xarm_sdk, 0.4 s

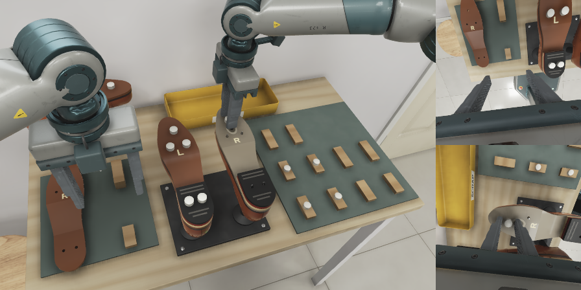R 591 129 183, 0 0 -100, -98 -17 0, 30. L 368 373 257, 0 -1 -100, 18 -98 1, 83. Base. Camera 77 268 736, 61 -14 -78, -14 -99 7
right.set_servo_cartesian([590.8, 129.0, 183.1, 179.8, 0.1, -80.1])
right.set_gripper_position(198)
left.set_servo_cartesian([368.1, 373.0, 257.3, 179.7, 0.2, 10.2])
left.set_gripper_position(554)
base.move(0.0, 0.0, 0.0)

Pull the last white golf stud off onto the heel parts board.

right.set_servo_cartesian([590.9, 128.8, 182.7, 180.3, 0.2, -80.0])
right.set_gripper_position(0)
left.set_servo_cartesian([367.9, 373.0, 257.3, 179.7, 0.2, 10.2])
base.move(0.1, 0.0, 0.0)
